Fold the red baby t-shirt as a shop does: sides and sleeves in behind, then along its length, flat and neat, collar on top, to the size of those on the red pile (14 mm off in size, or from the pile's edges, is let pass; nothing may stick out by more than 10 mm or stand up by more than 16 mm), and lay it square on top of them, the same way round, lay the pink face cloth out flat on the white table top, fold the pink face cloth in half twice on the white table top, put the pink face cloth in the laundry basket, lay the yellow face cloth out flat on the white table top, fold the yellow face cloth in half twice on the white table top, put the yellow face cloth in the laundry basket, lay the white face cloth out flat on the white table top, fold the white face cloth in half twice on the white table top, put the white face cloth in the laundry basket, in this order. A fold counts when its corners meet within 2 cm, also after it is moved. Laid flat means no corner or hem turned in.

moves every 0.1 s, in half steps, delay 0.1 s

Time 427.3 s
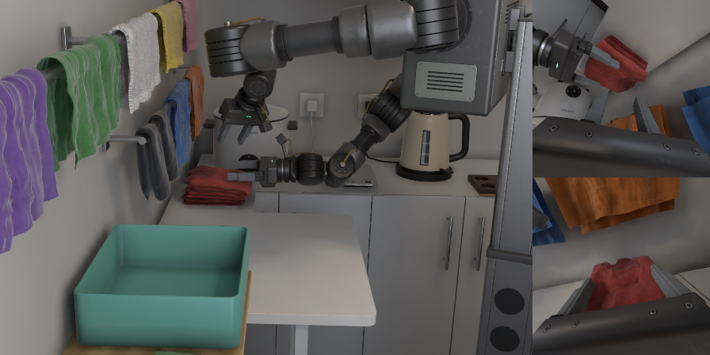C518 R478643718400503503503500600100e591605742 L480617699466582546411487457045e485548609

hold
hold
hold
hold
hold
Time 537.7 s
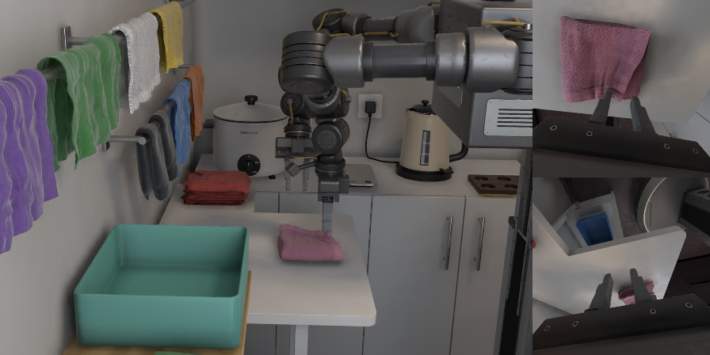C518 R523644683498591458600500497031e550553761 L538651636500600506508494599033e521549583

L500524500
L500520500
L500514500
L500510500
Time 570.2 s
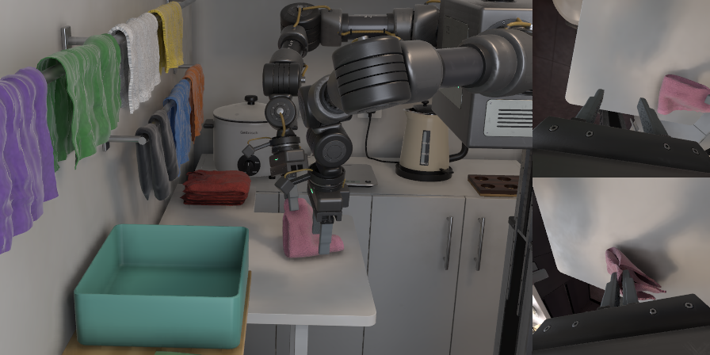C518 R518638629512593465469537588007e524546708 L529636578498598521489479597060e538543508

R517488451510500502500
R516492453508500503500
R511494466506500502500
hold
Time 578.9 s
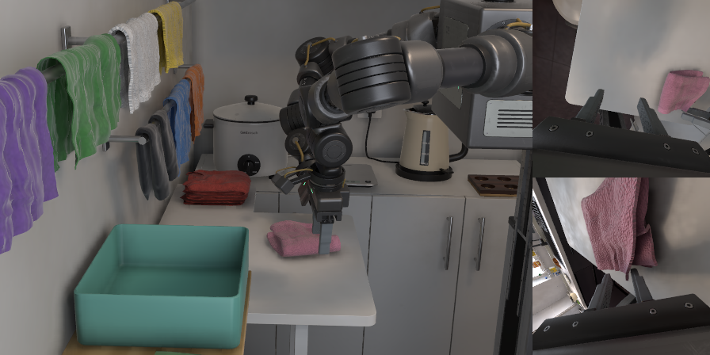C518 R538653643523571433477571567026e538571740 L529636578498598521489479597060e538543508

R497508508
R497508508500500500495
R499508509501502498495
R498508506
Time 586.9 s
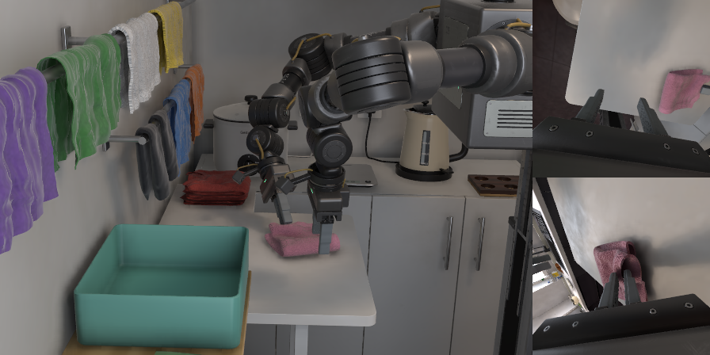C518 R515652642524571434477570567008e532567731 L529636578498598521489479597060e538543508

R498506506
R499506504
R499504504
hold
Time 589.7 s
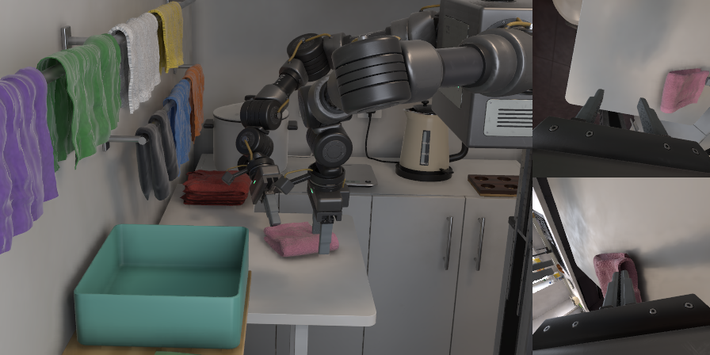C518 R509653643524570433477571566002e531567728 L529636578498598521489479597060e538543508

R492500502502502501500
R493500500
R491500499
R491500499
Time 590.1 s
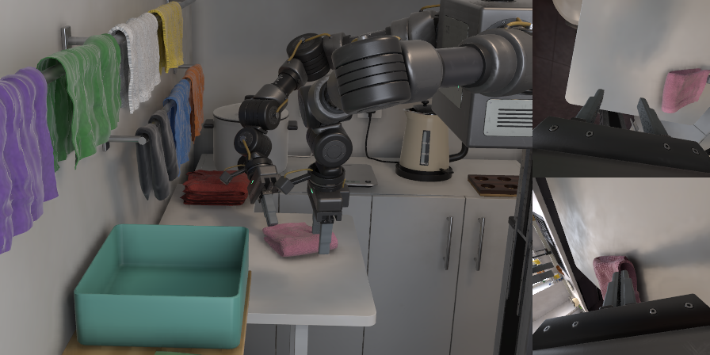C518 R507653643523571433477570567002e531567727 L529636578498598521489479597060e538543508

hold
hold
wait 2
R503500499500498500510
R506500499501498498516
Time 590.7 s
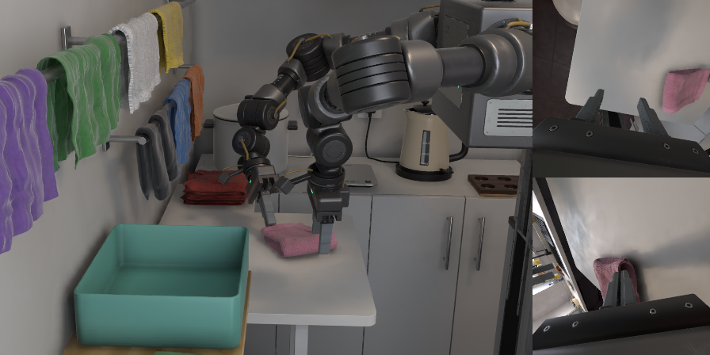C518 R506653643523571433477570567002e531567726 L529636578498598521489479597060e538543508

R507498497
R508498496498500499503
R507498500
R505498506500500500500
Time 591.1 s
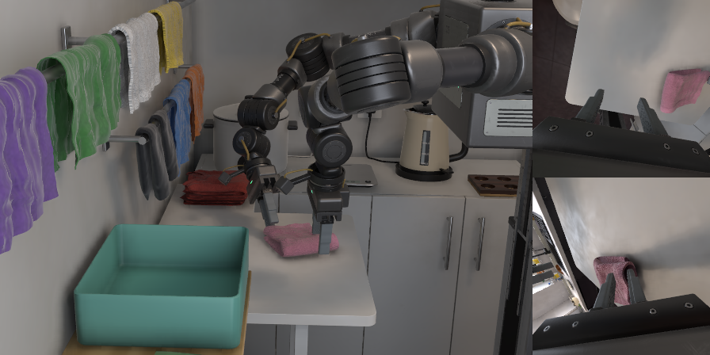C518 R507653642524571434477571567021e530567726 L529636578498598521489479597060e538542508

R501498513
R497498518
R495498521
R494498523
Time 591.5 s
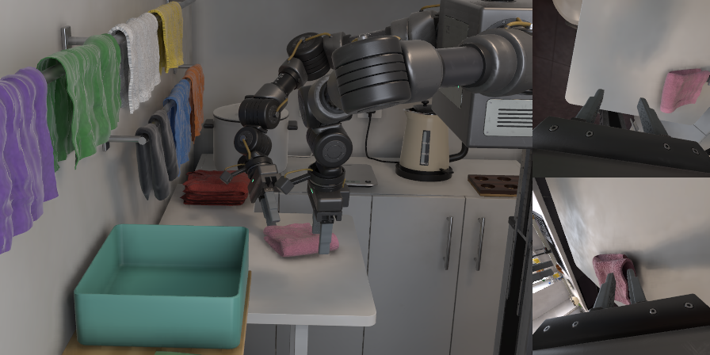C518 R508652644524571434477571567021e531566728 L529636578498598521489479597060e538543508

R494498523
R496496524
R502490528502500501500
R509482536
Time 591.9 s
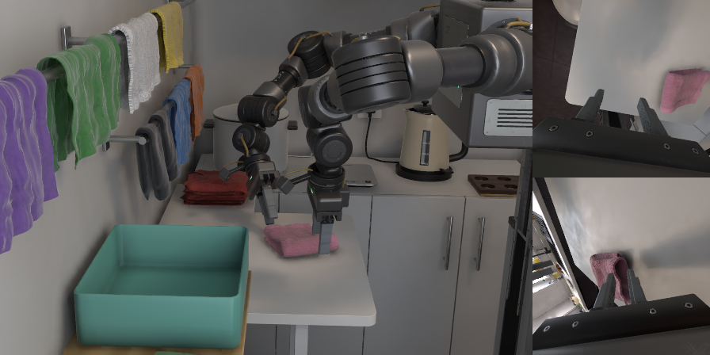C518 R507652649524571434477571567021e532565730 L529636578498598521489479597060e538543508

R513476541504500501500
R515474542506500502500
R513474541506498502500
R513476538504498501500
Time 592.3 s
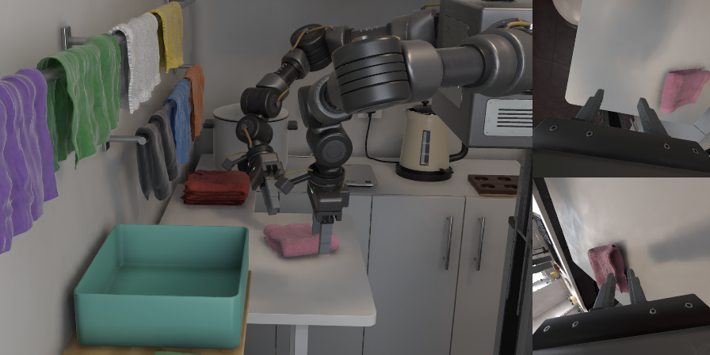C518 R509648656523573435476569569021e534561737 L529636578498598521489479597060e538543508

R508484523
hold
R502500501500500500500
hold
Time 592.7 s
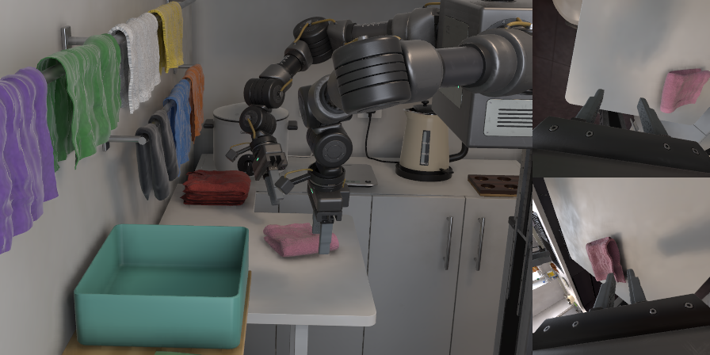C518 R510645661523574437475567570021e535557741 L529636578498598521489479597060e538543508

hold
R498496506502504501500 L499500516499486497497
R497494515504506501500 L496502531499472494500
R496492519506506502500 L494504540497464493500
R496494519504506501500 L493504541497464493496
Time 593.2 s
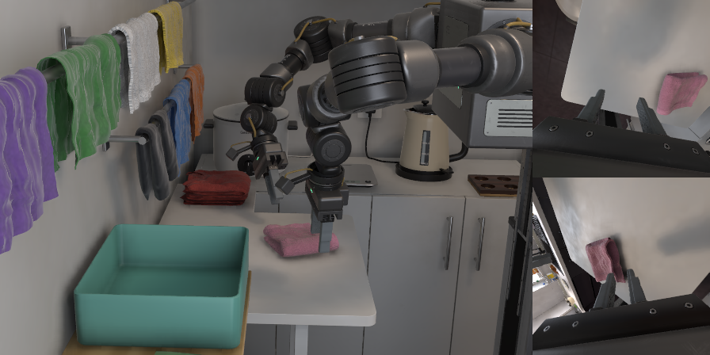C518 R510644662521575438477566571021e536557743 L529636580498598520480480596057e536543511

R496494519504506501500 L494502540497464493500
R496494519506508502500 L494502540497462493500
R497492518506506502500 L497504539497462493500
R499492516503506502500e505486513 L497504539497464493495
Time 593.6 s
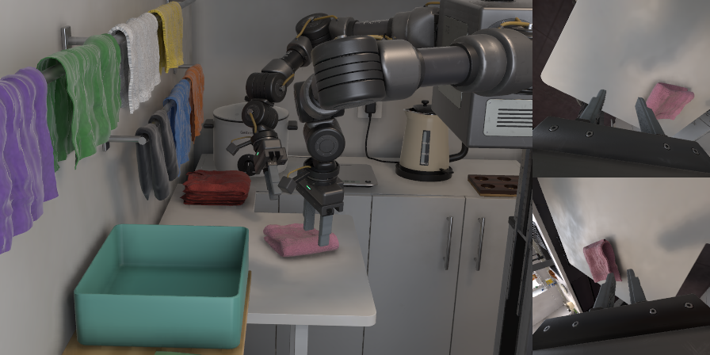C518 R509643666518578439479563575021e537555746 L527637588498598518456483588053e531544520

R497492518503506502500 L494504540498464492500
R496492519506508502500 L493502541498464492500e479500548
R496492519506508502500 L494502540498462492500e480498547
R497494518504506501500 L497504539497462493495
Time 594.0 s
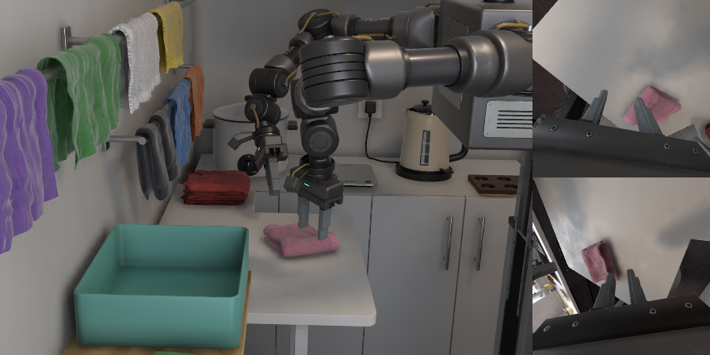C518 R509641670514580441482561578021e539552748 L526638596499599516435487575048e526545529

R499494519504506501500 L497506539497464493500
R496492517504506501500 L494504540497464493500
R496496512503504502500 L493506541496464495500
R499498504502502501500 L492510543495462497500
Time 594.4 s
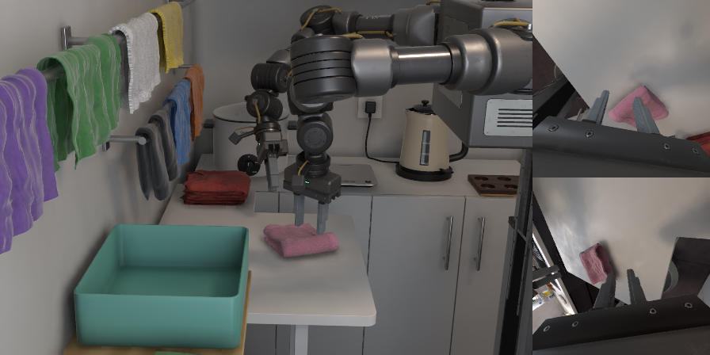C518 R508640673511582443485558580021e540550751 L525639604500599514418492556043e523546538

L492512543495462497500
L492512543495462497500
L494512544494464498500
L495512543494464498500
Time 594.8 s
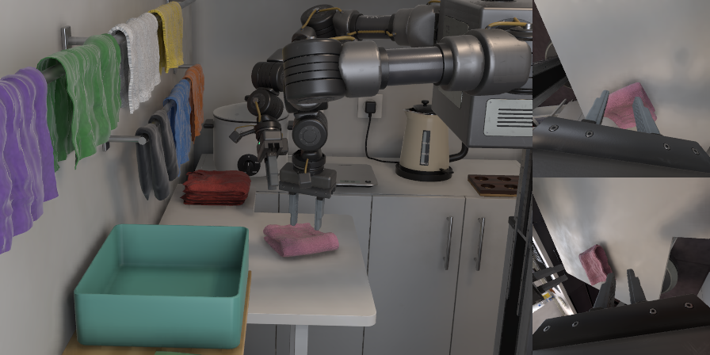C518 R508640674510582444485557581021e541550751 L524641612500599511406496533043e520548549

L494512544496464499500
L492512543496462499500e496508558
L492512543494462498500
L492512543494464498500
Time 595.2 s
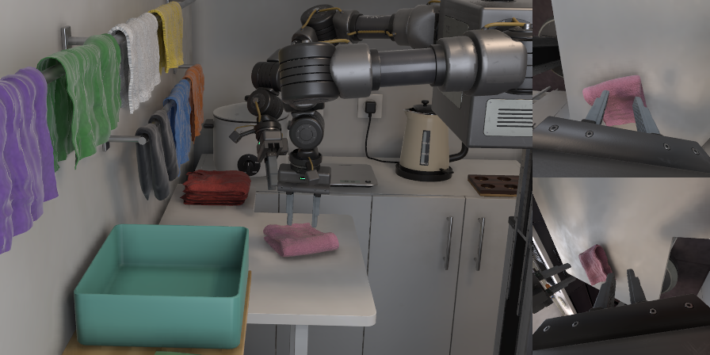C518 R508640674510582444485557581021e541550751 L522643621498600507400498509043e519551561

R500500500 L494512544495464497500
L495512543494464498500
L495512543494462498500
L494512540496464499500e506504558
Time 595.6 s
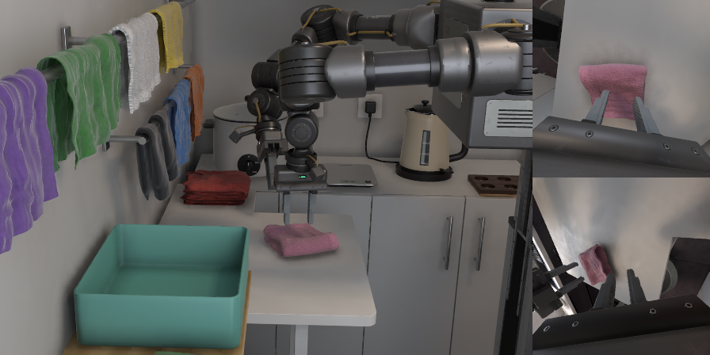C518 R508640674510582444485557581021e541550751 L521646629499600502401500484043e519553572

L496508527498476499500e504496537
hold
hold
L499500497
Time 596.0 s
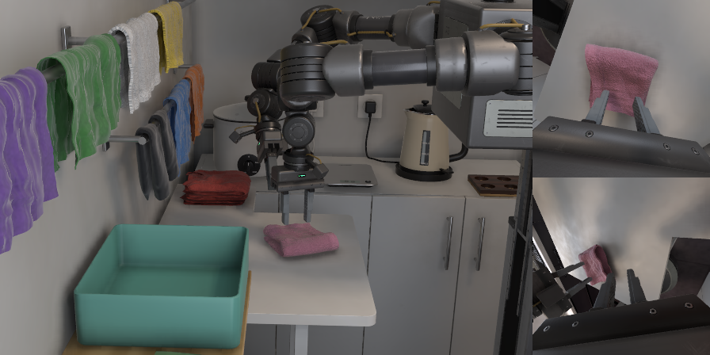C518 R508640674510582444485557581021e541550751 L520648635500600500406500467043e520553580

hold
L500500500
L500502500
L499512502
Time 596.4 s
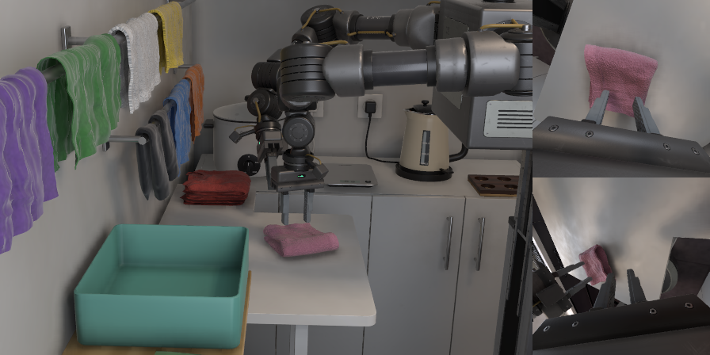C518 R508640674510582444485557581021e541550751 L520648635500600500405500467043e520553580

L500524500
L500530500498500499500
L500530500
L501524503
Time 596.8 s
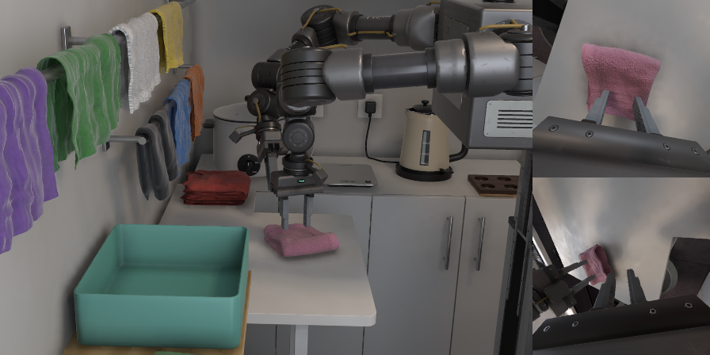C518 R508640674510582444485557581021e541550751 L520651635500600500405500468043e521556580

L501516503
L500510500
L501510498
L501510498
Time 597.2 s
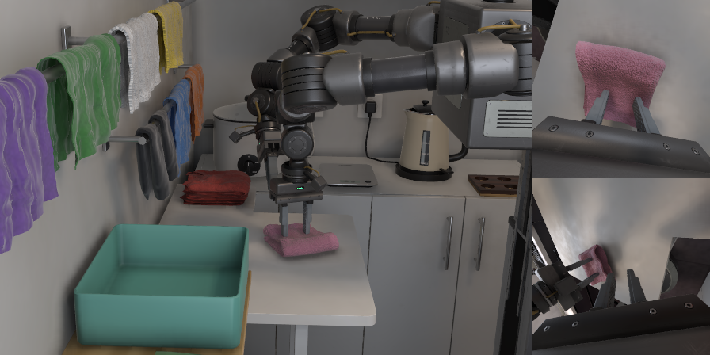C518 R508640674510582444485557581021e541550751 L520655635500600499405500468043e521559582

L500510500
hold
hold
hold
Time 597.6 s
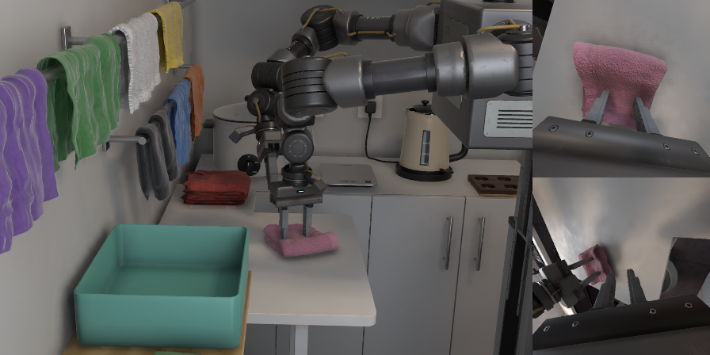C518 R508640674510582444485557581021e541550751 L520657635500600499405500467043e521560582

hold
L500502500
L500504500
hold
L502504501
hold
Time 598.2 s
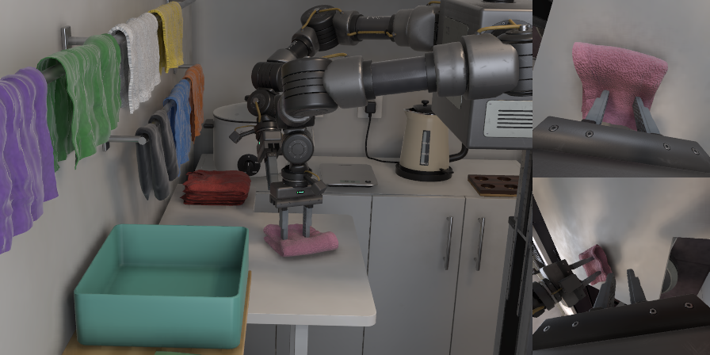C518 R508640674510582444485557581021e541550751 L520657635500600499405500467043e522560582

L501502498
L501500491502506501500
L501502484502512501500
L503502475502516501500
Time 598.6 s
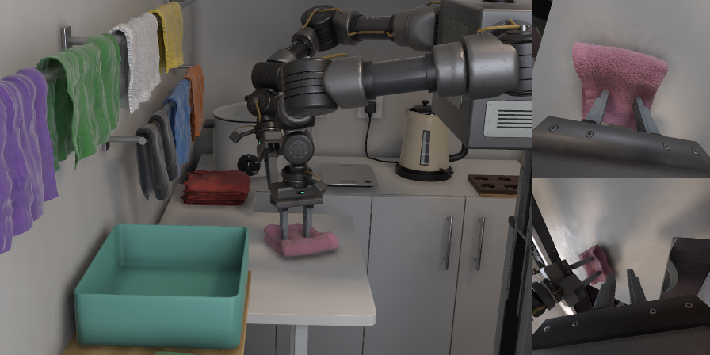C518 R508640674510582444485557581021e541550751 L520657635500600500405500468043e521560581

L503502471500518500500
L503502468500520500500
L503502468500524500500
L502502465500524500500
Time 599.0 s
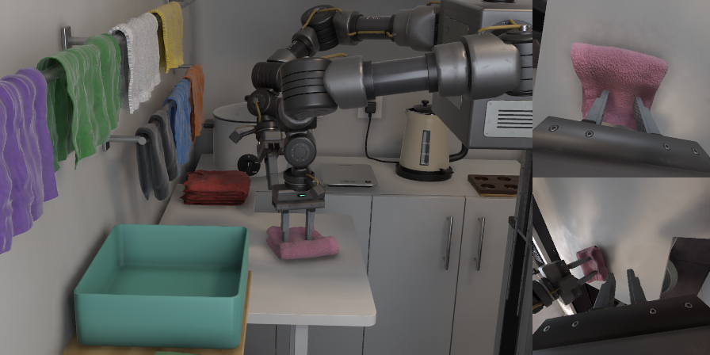C518 R508640674510582444485557581021e541550751 L520658630500600501402500480043e521560576

L503504463500526500500
L504504459498528499500
L504502459498530499500
L504502456500530500500
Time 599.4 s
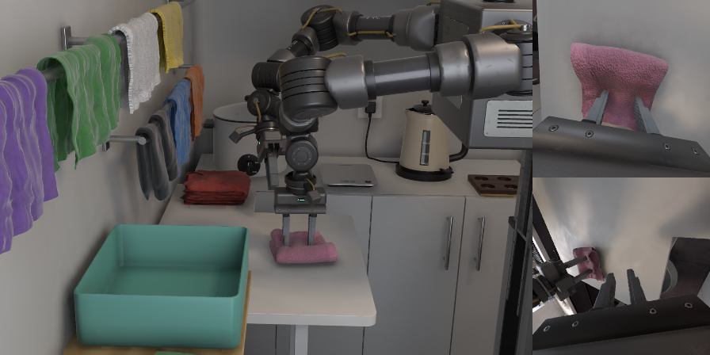C518 R508640674510582444485557581021e541550751 L521658624500600501400500497043e520558570

L504504456500530500500
L504504452500532500500
L506502453498534499500
L507502451498534499500
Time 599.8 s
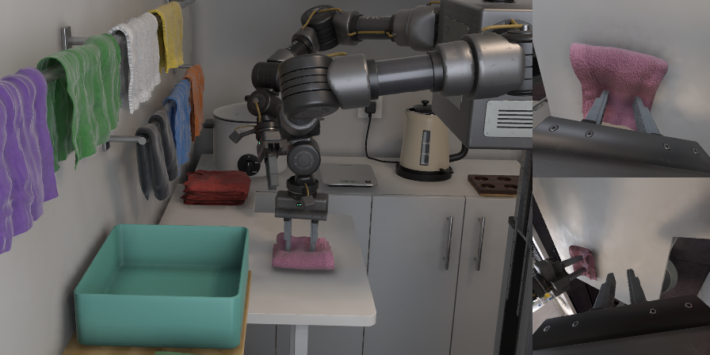C518 R508640674510582444485557581021e541550751 L522658616500600501402500518043e520557563

L504504452500534500500
L504504452500534500500
L504502449500536500500
L505502447498536499500
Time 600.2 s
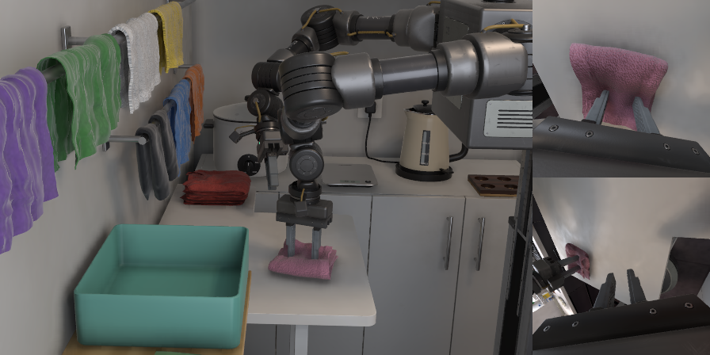C518 R508640674510582444485557581021e541550751 L523658607500600501408500540043e520555555

L505504447498536499500
L507504449499536502500
L505504450499536502500
L505502450500536500500
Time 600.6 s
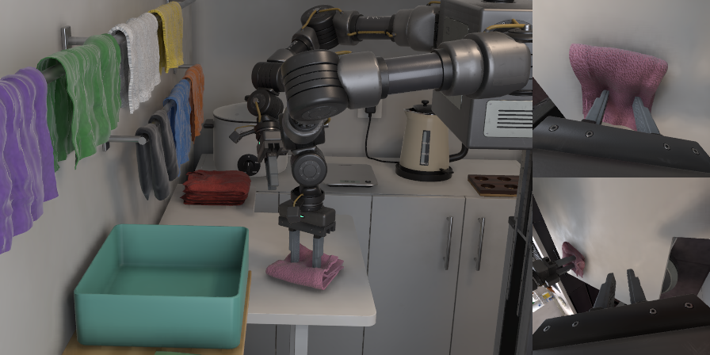C518 R508640674510582444485557581021e541550751 L524658597500600501420500560043e521553547

L507504449498536499500
L505504447498536499500
L505504450500534500500
L504502452500534500500
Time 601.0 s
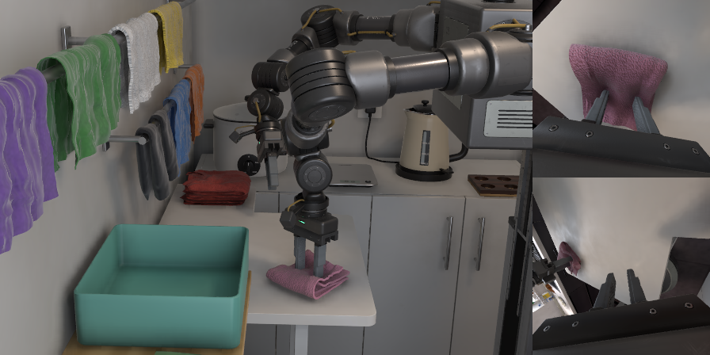C518 R508640674510582444485557581021e541550751 L525658588500600501437500578043e523552539

L505504450500534500500
L504504452498534499500
L505504455498532499500
L504502456500530500500
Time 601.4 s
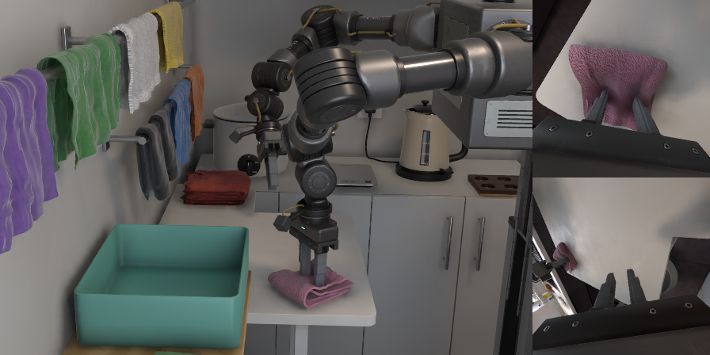C518 R508640674510582444485557581021e541550751 L526658579500600501456499590043e526551531

L504504456500530500500
L505504457500528500500
L506504460498528499500
L505502462497526501500
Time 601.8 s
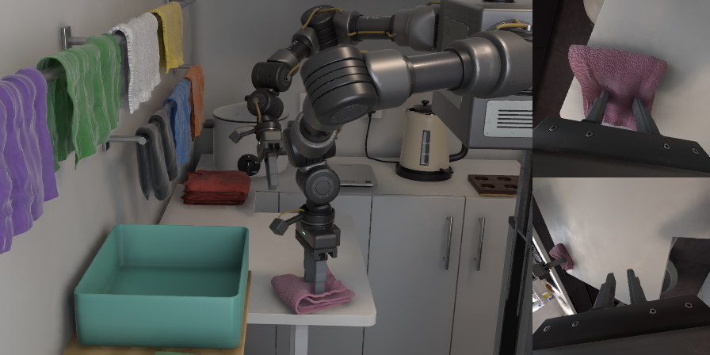C518 R508640674510582444485557581021e541550751 L526658572500600501475499597043e529549524

L502504465499526502500
L504504466500522500500
L503504468500522500500
L503502471498520499500
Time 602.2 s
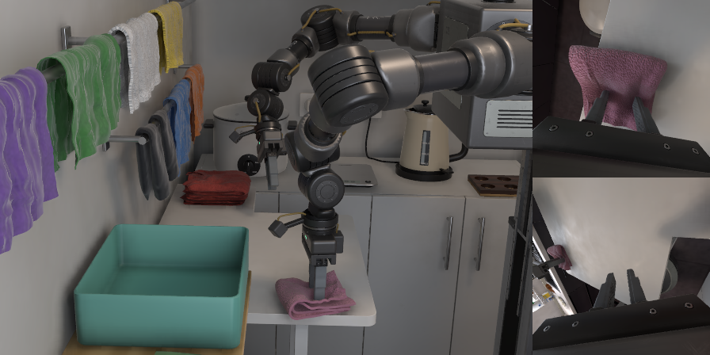C518 R508640674510582444485557581021e541550751 L527658566500600501491499600043e532548518

L503504475498516499500
L501504484500510500500
L501504491500504500500
hold
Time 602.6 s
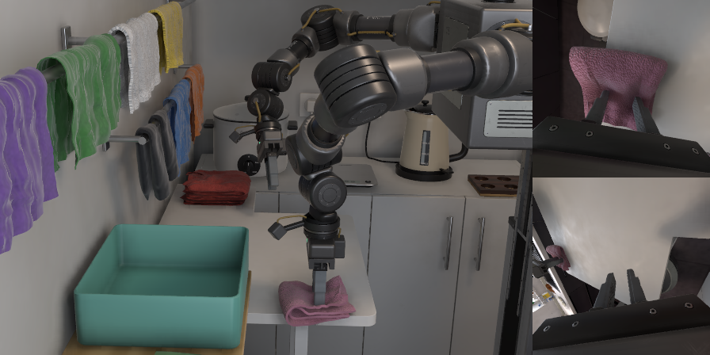C518 R508640674510582444485557581021e541550751 L528658561500600500502500600043e534548515

hold
hold
L501490498
L501480498e505494489
L501474498e509496487
